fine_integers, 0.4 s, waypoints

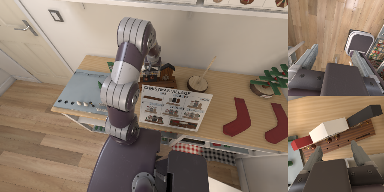R -7 -650 248, 0 -38 -93, -100 -1 0, 79. L 299 453 209, 0 0 -100, 0 -100 0, 94. Base. Head -80 59. Camera -48 -67 833, 9 -51 -86, -98 -17 0
-687,-64973,24843,20171,-20023,3932,7872,29948,45350,20869,-31412,1,12,9400,0,0,0,-13960,10288

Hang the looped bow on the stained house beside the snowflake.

14143,-64674,23775,20135,-20132,3936,7872,29964,45347,20865,-31418,0,21,9400,-12,10,2,-13957,10288
